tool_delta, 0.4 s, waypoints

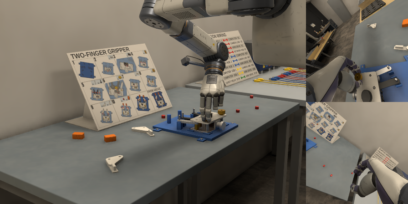R 513 103 1616, 0 100 0, -72 0 69, 33, tips 15 23 124, 24 71 125, 7 70 125, -10 40 66, -21 39 60. L 173 365 1286, 0 100 0, 24 0 97, 18, tips 14 -29 124, 23 -62 125, 6 -63 125, -10 -43 56, -22 -41 51. Base. Camera 1233, 0 24 97, 100 2 0

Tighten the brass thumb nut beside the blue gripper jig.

R500499500500500500501t500500500r500500500l501500499 L499500500500500605485t501489497i500505499m500505499r500501500l501501501 B500500500
